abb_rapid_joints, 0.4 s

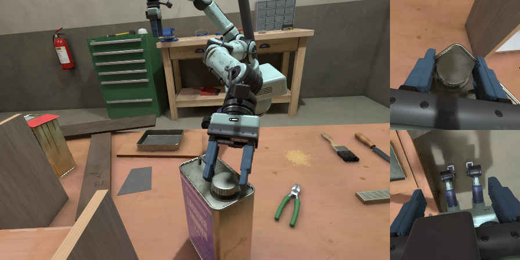R joints -42 29 -4 57 -21 97 34, 364 3 486, 0 0 -100, 0 -100 0, 94. L joints 60 58 -71 48 -66 -41 -56, 34 940 266, 23 79 -57, 96 -28 0, 56. Torso joints 161. Camera 41 1247 520, 12 -89 -45, -99 -9 -8
T_ROB_R: MoveAbsJ [-41.8,28.6,-3.9,57.2,-21.1,97.1,34.3], vmax, fine, tool0;
T_ROB_R: g_MoveTo 94.0;
T_ROB_L: MoveAbsJ [60.2,58.0,-71.1,48.1,-66.1,-41.3,-56.0], vmax, fine, tool0;
T_ROB_L: g_MoveTo 55.5;
Set_torso [161.3];

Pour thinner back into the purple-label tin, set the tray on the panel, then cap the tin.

T_ROB_L: MoveAbsJ [53.5,64.7,-89.4,41.5,-98.1,-34.8,5.0], vmax, fine, tool0;
